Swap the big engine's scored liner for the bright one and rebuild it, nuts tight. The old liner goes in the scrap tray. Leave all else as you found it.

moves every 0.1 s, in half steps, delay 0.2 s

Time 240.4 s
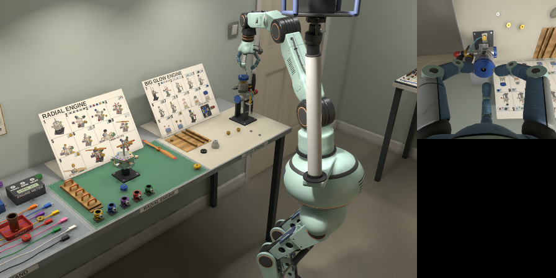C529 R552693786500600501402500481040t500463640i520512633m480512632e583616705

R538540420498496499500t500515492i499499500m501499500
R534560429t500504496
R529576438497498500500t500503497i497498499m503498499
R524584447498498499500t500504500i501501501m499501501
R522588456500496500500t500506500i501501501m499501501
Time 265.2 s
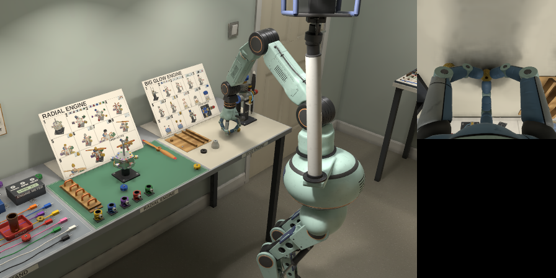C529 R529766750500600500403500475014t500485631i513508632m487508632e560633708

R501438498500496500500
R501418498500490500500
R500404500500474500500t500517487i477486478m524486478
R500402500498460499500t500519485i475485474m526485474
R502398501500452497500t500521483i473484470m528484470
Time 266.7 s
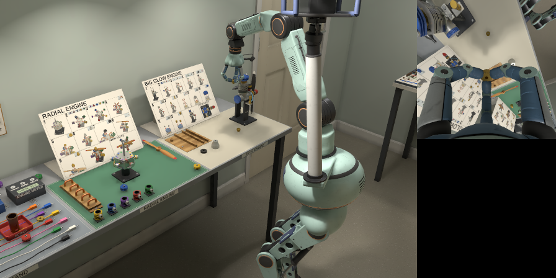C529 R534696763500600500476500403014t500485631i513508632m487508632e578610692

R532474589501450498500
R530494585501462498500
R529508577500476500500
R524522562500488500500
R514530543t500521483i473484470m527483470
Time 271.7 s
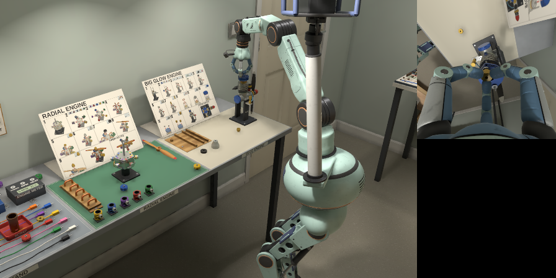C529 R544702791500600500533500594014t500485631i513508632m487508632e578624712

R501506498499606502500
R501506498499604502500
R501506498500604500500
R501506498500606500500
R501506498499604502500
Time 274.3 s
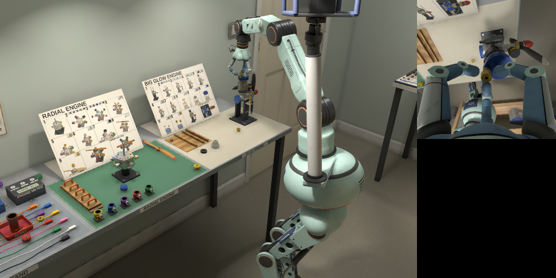C529 R544703791500600500596500530029t500478633i519511633m481511632e578624712

R498498499498390499500
R500498500498390499500
R502500501501392498500
R500500500501392498500
R498500499500394500500
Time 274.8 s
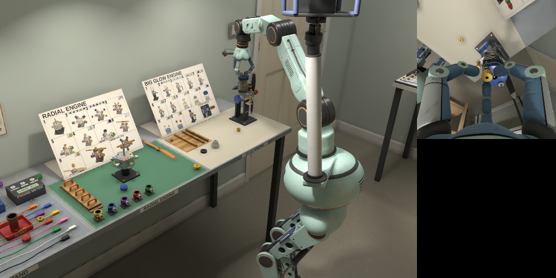C529 R544703791500600500525500597029t500478633i519511633m481511632e578624712

R500500500500394500500
R502500501501392498500
R500500500501392498500
R498500499500390497500
R500500500500392497500
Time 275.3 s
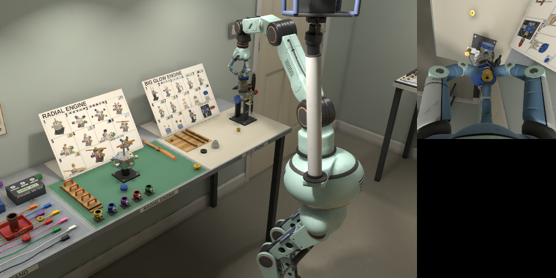C529 R544703791500600500431499573029t500478633i519511633m481511632e578624712

R500500500500392500500
R500500500500392500500
R500498500501390498500
R500500500501394498500
R500500500501392498500
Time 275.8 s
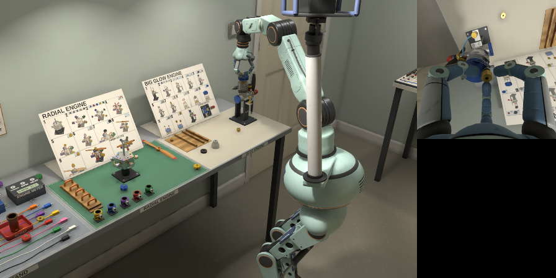C529 R544702791500600500402500480029t500478633i519511633m481511632e578624712

R500500500501390498500
R500498500501392498500
R500498500500400497500
R500500500498438499500
R500502500500476500500
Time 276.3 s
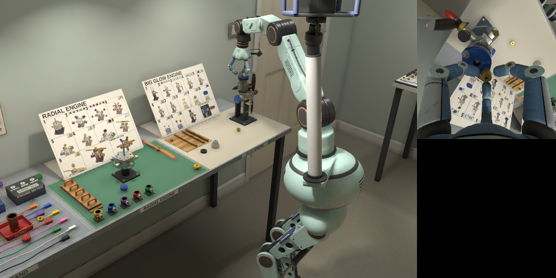C529 R544702791500600500463500407029t500478633i519511633m481511632e578624712

hold
hold
R500500500500502500500t500506500i495498500m504498501
R500500500500504500500
R500500500500508500500i495497500m504497500
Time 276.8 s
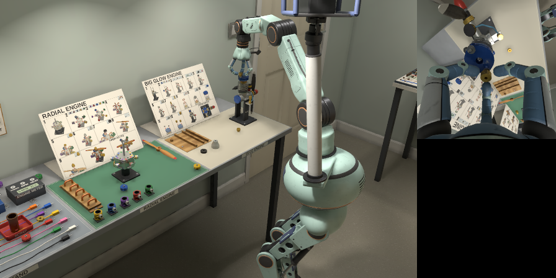C529 R544702791500600500472500404027t500479633i519511633m481511632e578624712

R500500500500510500500t500504500i495497500m505497500
R500500500500516500500t500499500i495497500m505497500
R500500500500528500500t500500499i499499499m501499499
R500500500499548502500t500509493i487493489m513492489
R500500500499568502500t500519486i477487477m523486477
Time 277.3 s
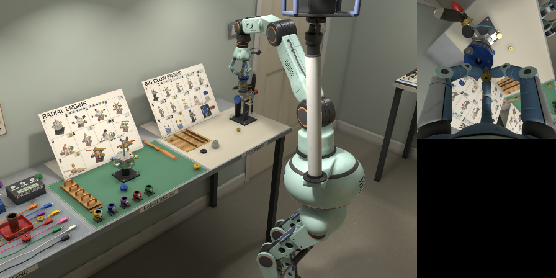C529 R544702791500600500459500409017t500483633i513507634m486509634e578624712

R500500500500586500500t500524480i471484467m529482467
R500498500500602500500t500523481
R500498500499610502500
R502498501499612502500
R502498501500612500500
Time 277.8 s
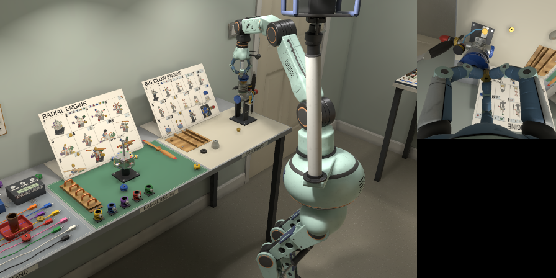C529 R544703791500600500405500468014t500485632i512507632m486509632e578624712

R502498501502612501500
R502498501500612503500
R502498501499614502500
R502498501499612502500
R502498501500612500500
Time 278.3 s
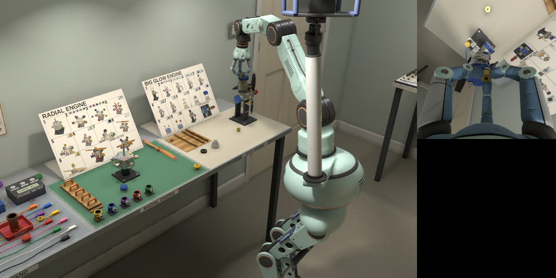C529 R544703791500600500425500566014t500485632i512507632m486509632e578624712

R504498501500612500500
R504498501500612503500
R504498501500610503500
R503498500499610502500
R503498500500612500500
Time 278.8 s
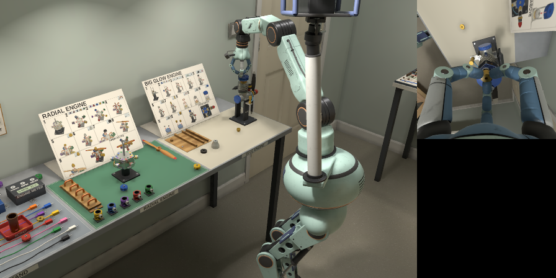C529 R543703791500600500519500598014t500485632i512507632m487509632e578624712

R504498498500610500500
R504498498502614501500
R504498498500612503500
R503498497499610502500
R503498497499612502500
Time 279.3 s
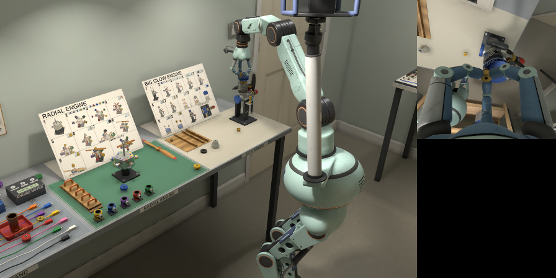C529 R544703792500600500594500533014t500485632i512507632m487509632e578624712

R503498497500610500500
R503498497500612500500
R500498497500614500500
R500498497499604502500
R500498497499566502500
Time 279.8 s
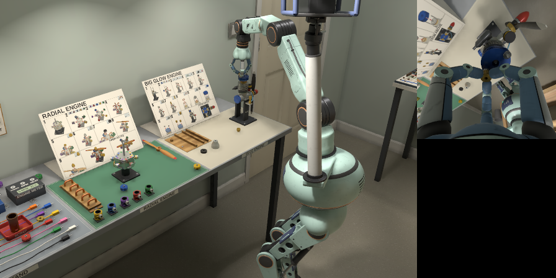C529 R544703792500600500576500435014t500485632i512507632m487509632e578624712

Rt500522481i471485467m528481467
hold
hold
Rt500512492i483491486m517488486
R500498497501492498500t500501500i499500500m501500500
